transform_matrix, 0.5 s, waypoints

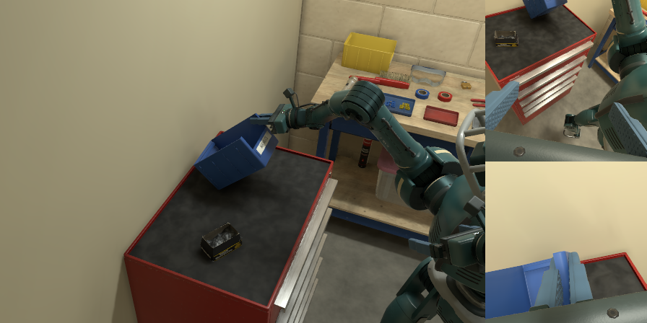R 367 -681 230, 68 -67 -30, -70 -71 0, 9. L 292 69 418, -4 -78 -62, -100 5 -1, 110. Camera 913 518 1153, -30 -71 -64, -93 37 2
right matrix: 0.216 -0.704 0.677 0.367 -0.215 -0.710 -0.670 -0.681 0.952 0.000 -0.305 0.230; gripper: 0.009
left matrix: -0.037 -0.999 -0.035 0.292 -0.619 0.051 -0.784 0.069 0.785 -0.008 -0.620 0.418; gripper: 0.110

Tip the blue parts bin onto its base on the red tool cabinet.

right matrix: 0.286 -0.706 0.648 0.296 -0.286 -0.709 -0.645 -0.615 0.914 -0.001 -0.405 0.168; gripper: 0.000
left matrix: -0.038 -0.999 -0.035 0.292 -0.618 0.051 -0.785 0.069 0.785 -0.008 -0.619 0.418
